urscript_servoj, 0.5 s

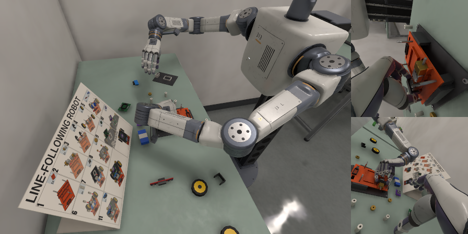R joints 49 59 -42 103 108 -58 -41, 537 -197 188, 12 32 -94, 35 87 34, 96, tips 15 -12 123, 21 106 124, 4 106 125, -13 107 122, -28 104 102. L joints 68 18 -79 60 126 -89 -157, 523 -19 58, 1 -71 -70, 100 1 0, 22, tips 13 -21 124, 15 -70 125, 6 -45 63, -10 -43 56, -22 -42 51. Torso joints 721. Base. Camera 646 549 657, -20 -65 -73, -97 25 4
servoj([0.8597, 1.0353, -0.7402, 1.7995, 1.8769, -1.0171, -0.7108]) # right
rq_move(0) # right
set_thumb([0.015, -0.012, 0.123]) # right
set_index([0.021, 0.106, 0.124]) # right
set_middle([0.004, 0.106, 0.125]) # right
set_ring([-0.013, 0.107, 0.122]) # right
set_little([-0.028, 0.104, 0.102]) # right
servoj([1.1891, 0.3065, -1.3844, 1.0528, 2.1965, -1.5567, -2.7452]) # left
rq_move(198) # left
set_thumb([0.013, -0.021, 0.124]) # left
set_index([0.015, -0.070, 0.125]) # left
set_middle([0.006, -0.045, 0.063]) # left
set_ring([-0.010, -0.043, 0.056]) # left
set_little([-0.022, -0.042, 0.051]) # left
set_torso([0.721])
set_base([0.000, 0.000, 0.0000])

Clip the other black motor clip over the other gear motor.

servoj([0.8590, 1.0360, -0.7401, 1.8010, 1.8766, -1.0163, -0.7104]) # right
servoj([1.2089, 0.3256, -1.3667, 1.0944, 2.2050, -1.5664, -2.6973]) # left
rq_move(144) # left
set_thumb([0.015, -0.008, 0.124]) # left
set_index([0.014, -0.085, 0.125]) # left
set_middle([0.006, -0.043, 0.071]) # left
set_ring([-0.010, -0.041, 0.061]) # left
set_little([-0.022, -0.041, 0.055]) # left
